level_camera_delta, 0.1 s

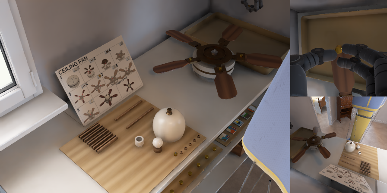R 583 951 1851, -3 91 40, 67 32 -67, 4, tips 0 -15 160, 15 15 161, -15 7 158. Base. Camera 1996, -2 66 75, 100 3 0

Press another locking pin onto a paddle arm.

R492534536510480494496t500504498i500493496m500500500 B500500500
